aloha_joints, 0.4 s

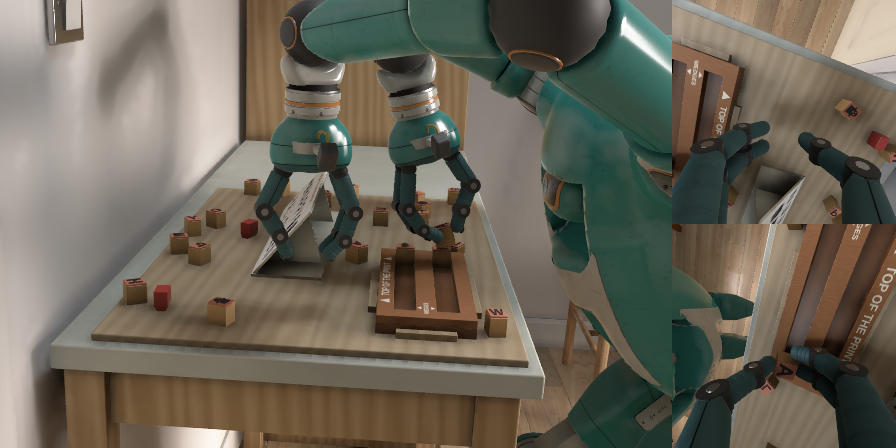R joints 144 37 -90 106 129 -74 81, 326 64 82, -29 3 -96, 94 18 -28, 17, tips 0 -17 145, 12 15 146, -12 19 147. L joints 144 70 -102 106 -68 80 68, 504 170 88, 1 1 -100, 99 13 1, 31, tips 0 24 145, 12 -23 146, -12 -23 147. Torso joints 321. Base. Camera 559 1097 382, -9 -96 -28, -100 8 3
[2.515, 1.230, -1.778, 1.856, -1.185, 1.403, 1.190, 0.24, 0.000, 0.024, 0.145, 0.012, -0.023, 0.146, -0.012, -0.023, 0.147, 2.515, 0.653, -1.567, 1.853, 2.259, -1.297, 1.414, 0.14, 0.000, -0.017, 0.145, 0.012, 0.015, 0.146, -0.012, 0.019, 0.147, 0.321, 0.000, 0.000, 0.000]

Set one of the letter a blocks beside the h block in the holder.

[2.515, 1.230, -1.777, 1.856, -1.184, 1.402, 1.190, 0.24, 0.000, 0.024, 0.145, 0.012, -0.024, 0.146, -0.012, -0.024, 0.147, 2.497, 0.627, -1.561, 1.811, 2.274, -1.302, 1.403, 0.02, 0.000, -0.015, 0.144, 0.012, 0.016, 0.145, -0.012, 0.015, 0.146, 0.321, 0.000, 0.000, 0.000]
